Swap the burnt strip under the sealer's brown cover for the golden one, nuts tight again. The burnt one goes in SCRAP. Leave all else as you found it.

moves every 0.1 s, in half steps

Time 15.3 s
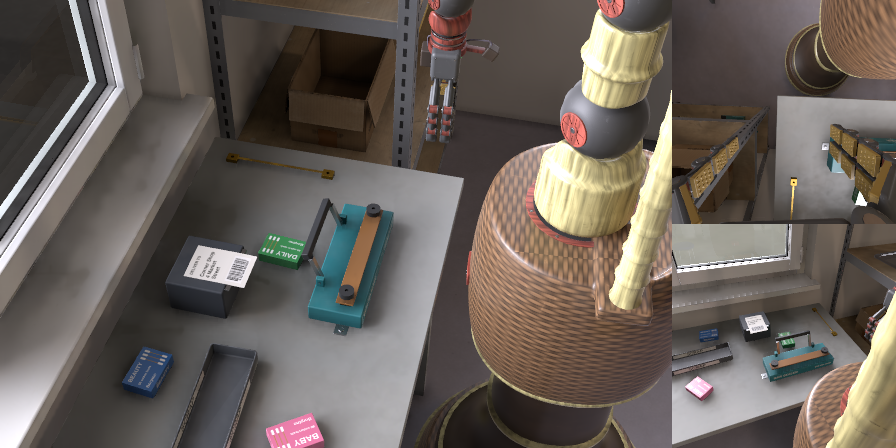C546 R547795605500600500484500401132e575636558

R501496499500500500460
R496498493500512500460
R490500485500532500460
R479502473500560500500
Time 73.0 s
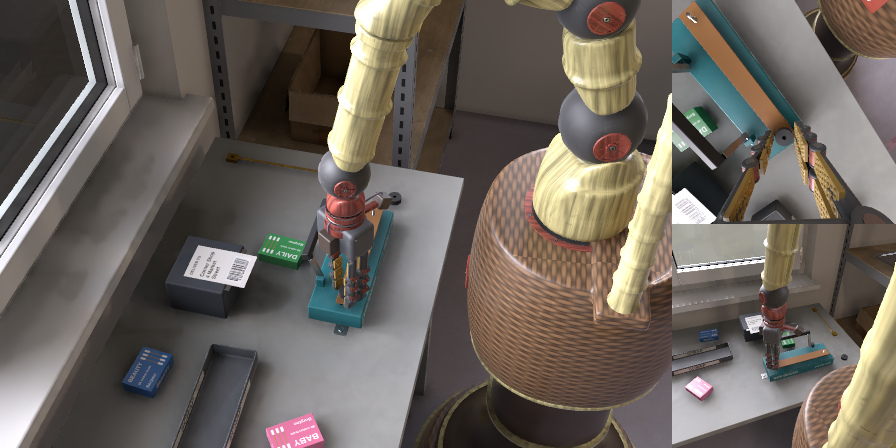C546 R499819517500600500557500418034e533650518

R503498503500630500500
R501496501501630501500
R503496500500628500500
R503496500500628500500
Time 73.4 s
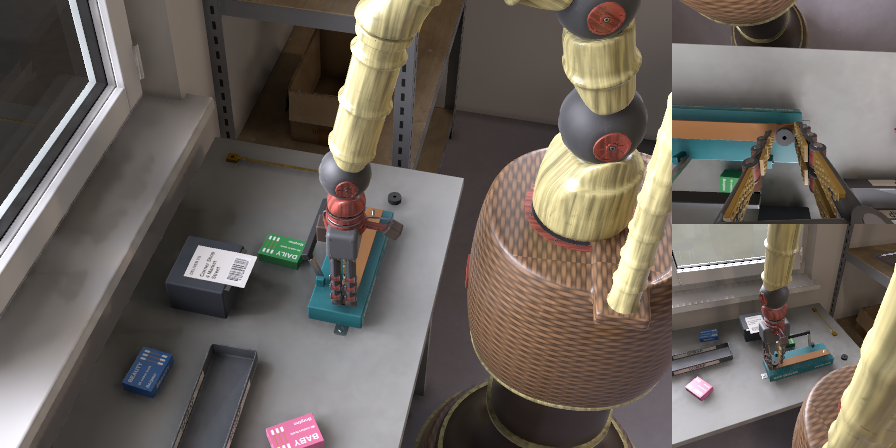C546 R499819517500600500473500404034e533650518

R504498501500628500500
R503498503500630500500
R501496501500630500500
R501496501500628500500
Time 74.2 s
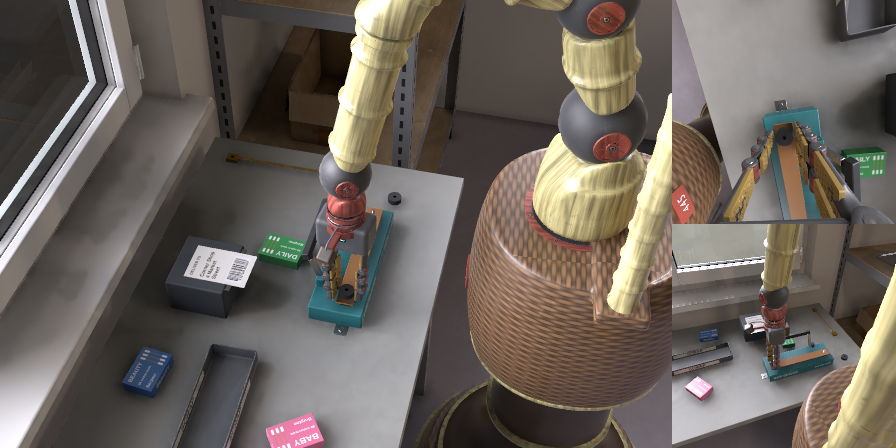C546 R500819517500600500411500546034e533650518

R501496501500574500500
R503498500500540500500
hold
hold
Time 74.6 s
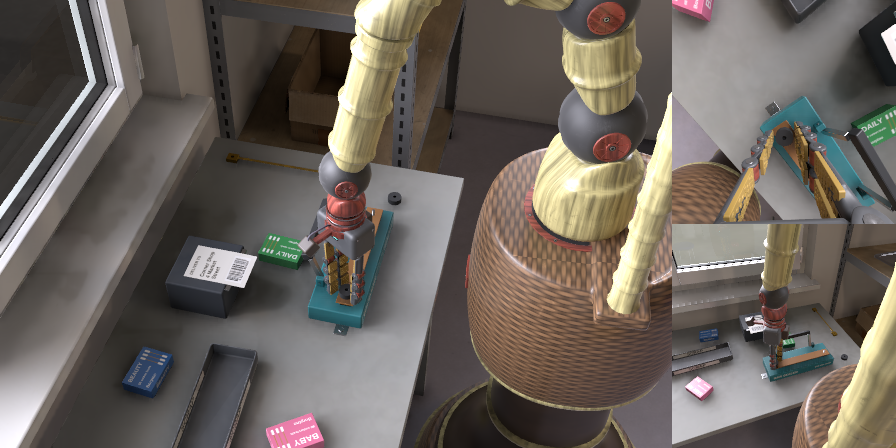C546 R500819517500600500432500573034e533650518

R501496501
hold
R501496501500498500487
R501498501500496500500
R501498501500484500500
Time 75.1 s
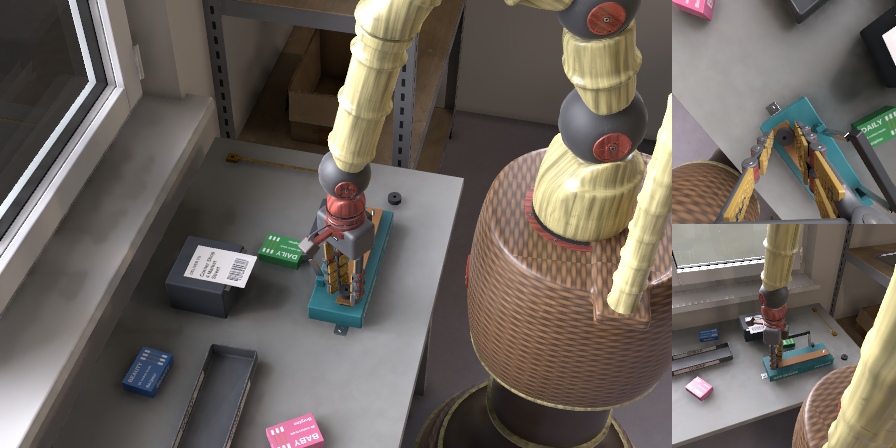C546 R499819517500600500430500572034e533650518

R501498501500464500500
R503496503499434501500
R503496503499402501500
R503496503500380500500
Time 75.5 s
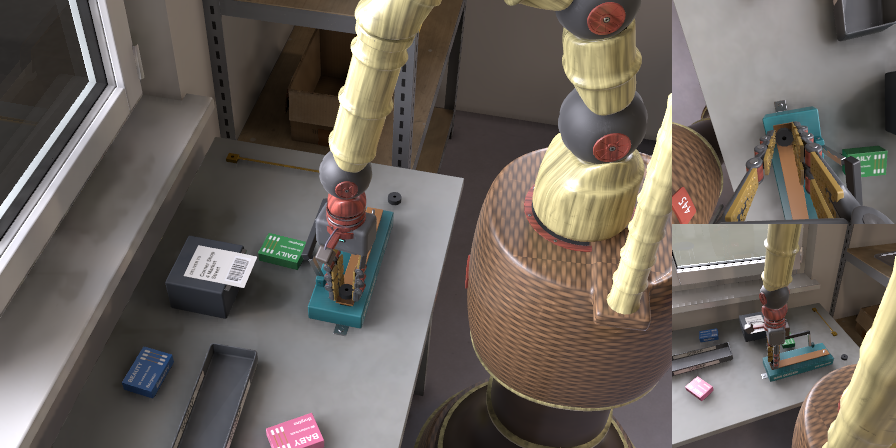C546 R499819517500600500404500528026e533650518

R503496503500372500500
R503496503500372500500
R501496501500372500500
R501496501500370500500
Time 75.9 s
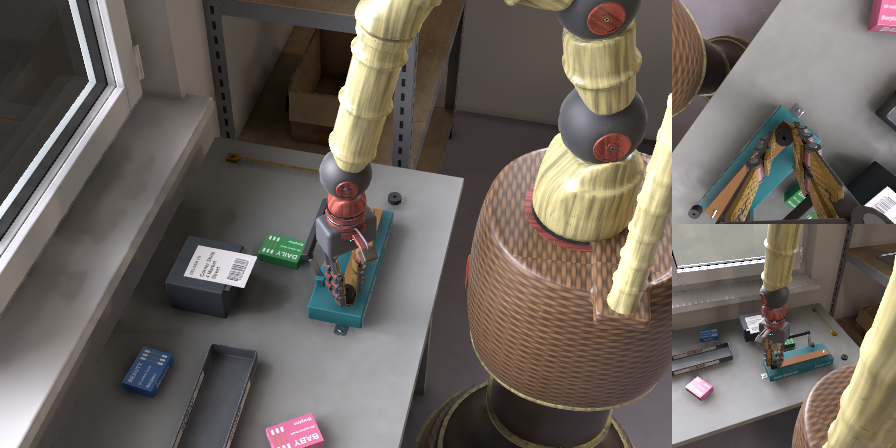C546 R499819517500600500418500443026e533650518

R501496501500370500500
R501496501500370500500
R501496501500372500500
R501496501500372500500
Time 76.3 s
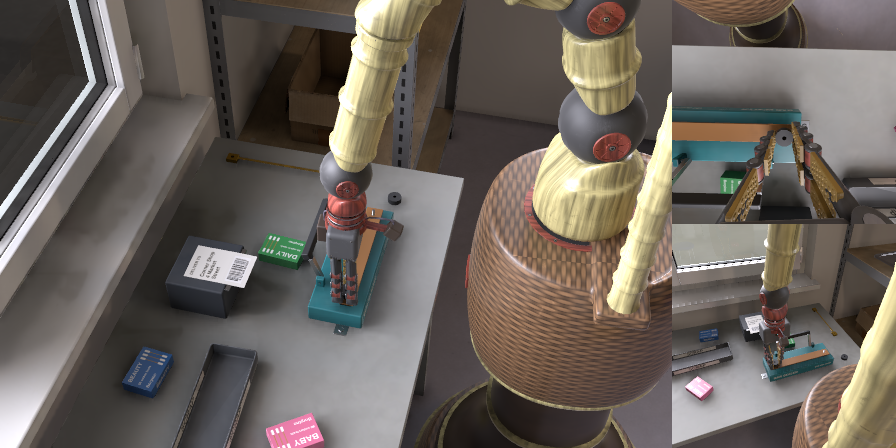C546 R499819517499600500492500400026e533650518

R501496501500372500500
R501496501500370500500
R501496501500370500500
R501496501500372500500
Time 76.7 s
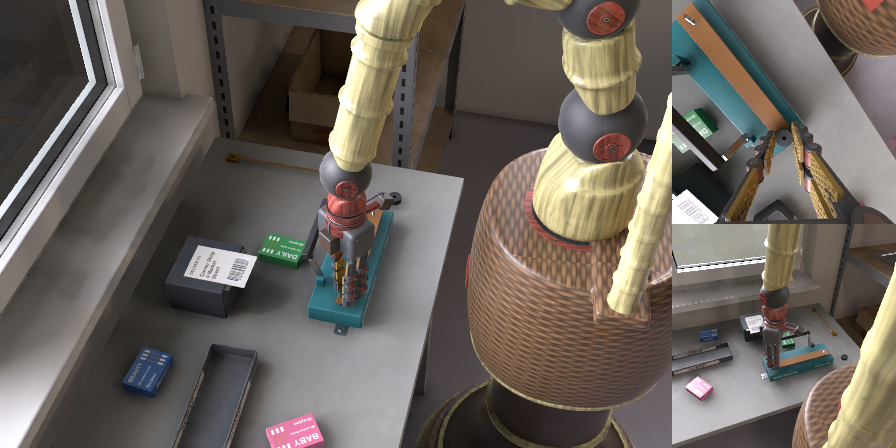C546 R499819517499600500573501431026e533650518

R501496501500372500500
R501496501500370500500
R501496501500370500500
R501496501500372500500
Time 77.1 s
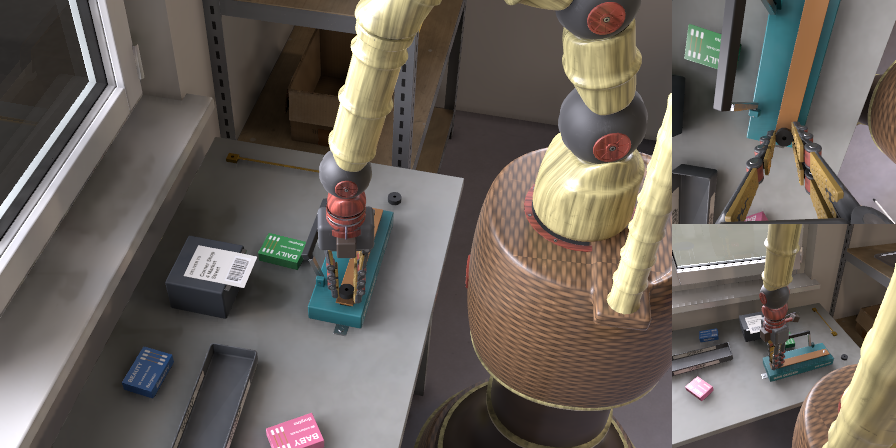C546 R499819517500600500599500513026e533650518

R501496501500372500500
R503496500500370500500
R503496500500370500500
R503496500500386500500
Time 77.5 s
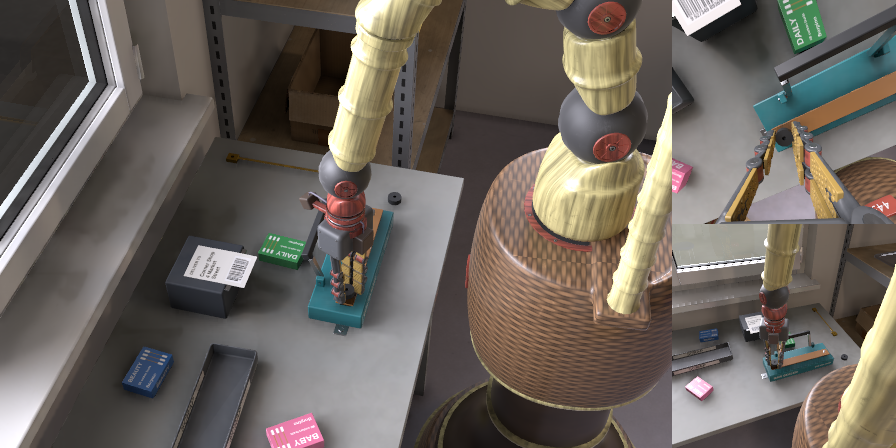C546 R499819517500600500553500585026e533650518

R503496500500412500500
R501496501500444500500
R501496501500474500500
hold
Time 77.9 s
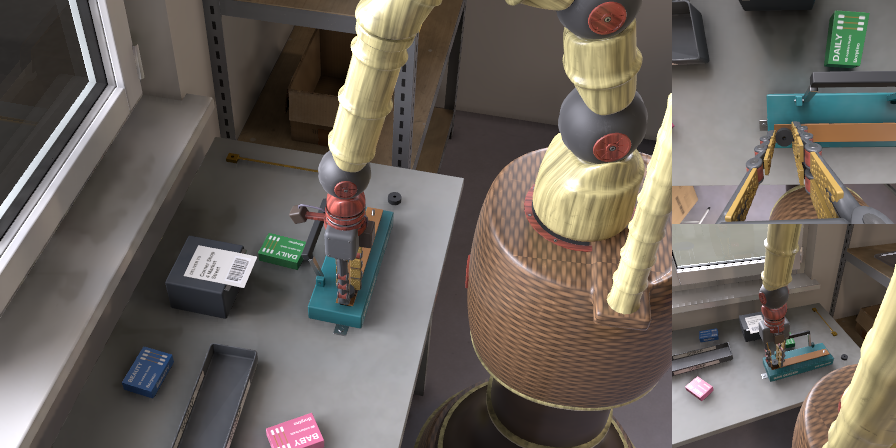C546 R499819517500600500522500598026e533650518

hold
R501496501500502500510
R501496501500508500508
R501496501500528500500
R501496501500550500500
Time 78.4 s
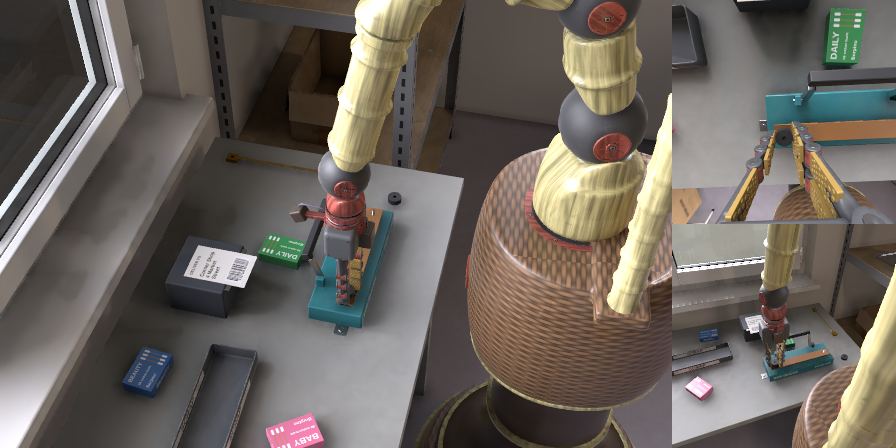C546 R499819517500600500529500596026e533650518

R501496501500582500500
R504496501500610500500
R504498501501626501500
R503498503501628501500
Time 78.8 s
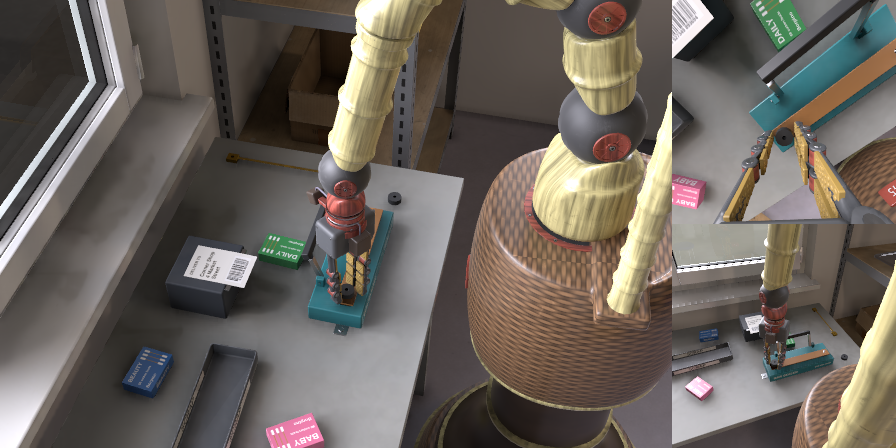C546 R499819517500600500583500556034e534650518

R501498501500628500500
R501496501500628500500
R503496503500630500500
R503496503500630500500
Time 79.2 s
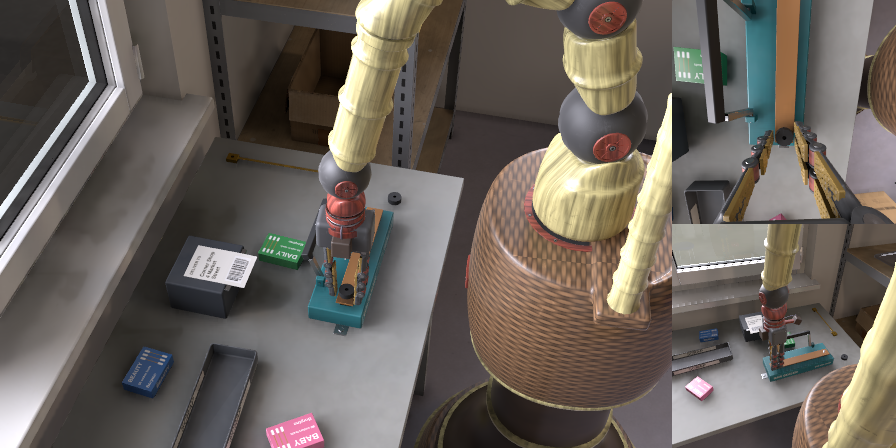C546 R499819517500600500596500471034e534650518

R503498503500628500500
R501498501500628500500
R503498500500628500500
R503496500500628500500
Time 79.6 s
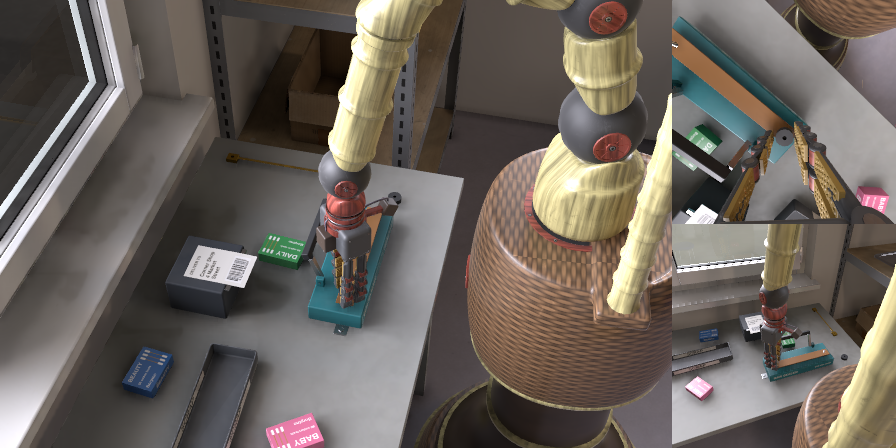C546 R499819517500600500538500408034e534650518

R504496501500628500500
R503496503500630500500
R503498503500630500500
R501498501500628500500
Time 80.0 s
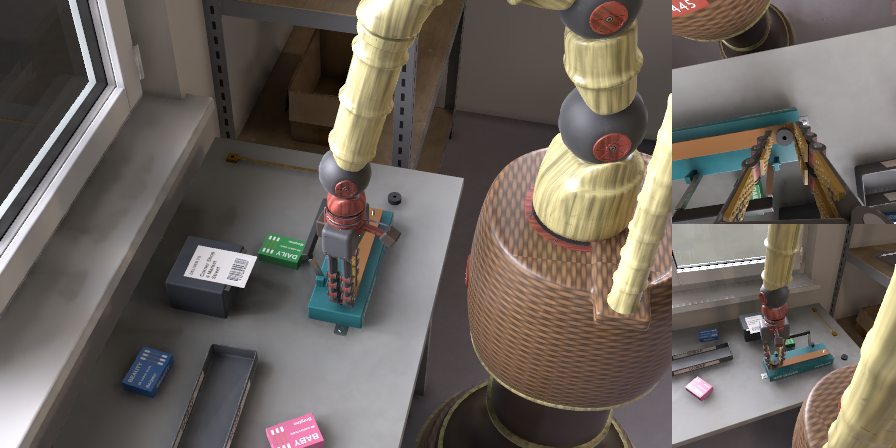C546 R499819517500600500452500412034e534650518

R503498500500628500500
R503496500500628500500
R503496500501628501500
R501496501501628501500
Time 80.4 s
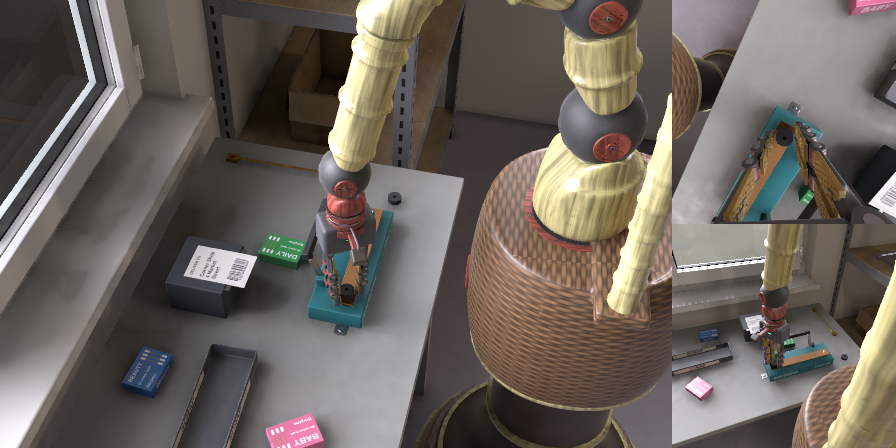C546 R499819517500600500402500481034e534650518

R501498501500630500500
R501498501500630500500
R501498501500628500500
R503496500501624501500
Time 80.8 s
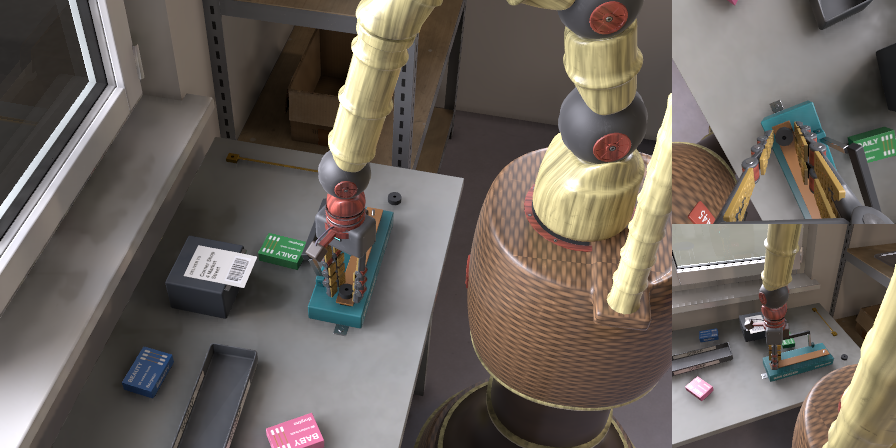C546 R499819517500600500423500564034e534650518

R503496500501602501500
R503496500500572500500
R501498501499538501500
hold
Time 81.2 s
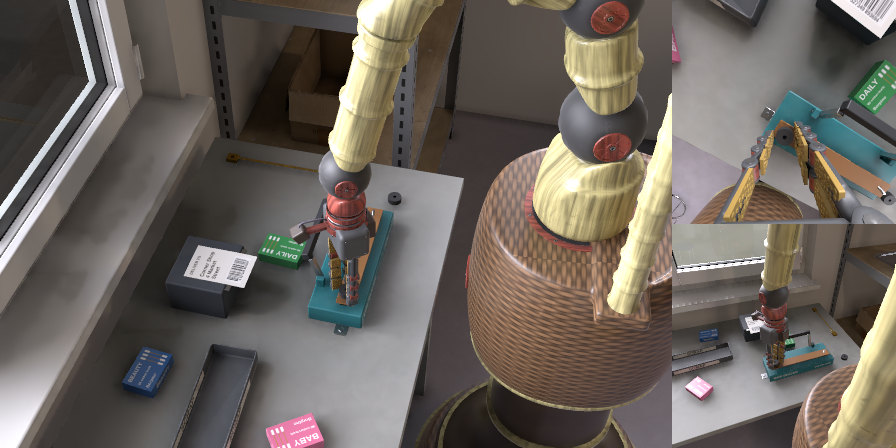C546 R500819517500600500468500595034e534650518

R501498501500502500500
R501496501
hold
hold
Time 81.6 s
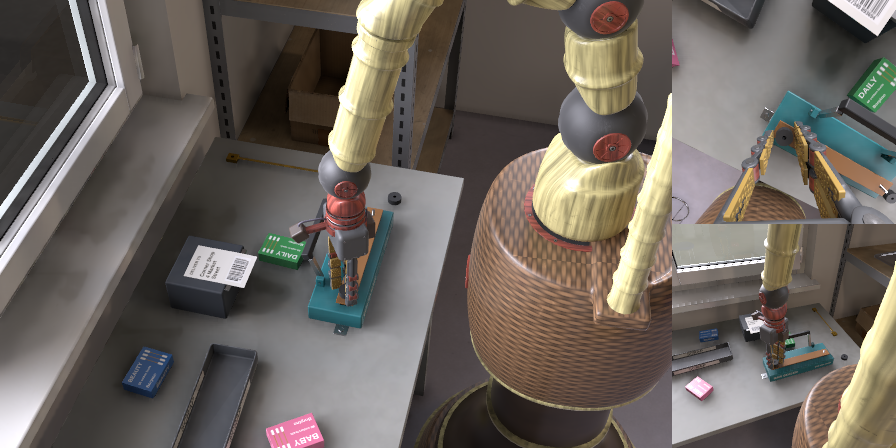C546 R499819517500600500469500595034e534650518

R501496501500498500487
R501496501500492500500
R501496501500474500500
R501498501499450501500
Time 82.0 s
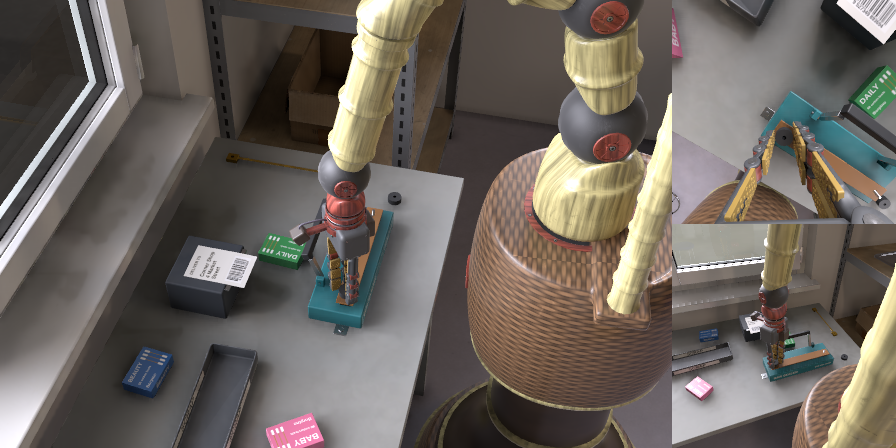C546 R499819517500600500458500591027e534650518

R501498501499416501500
R504498501500390500500
R503498503500376500500
R503498503500372500500
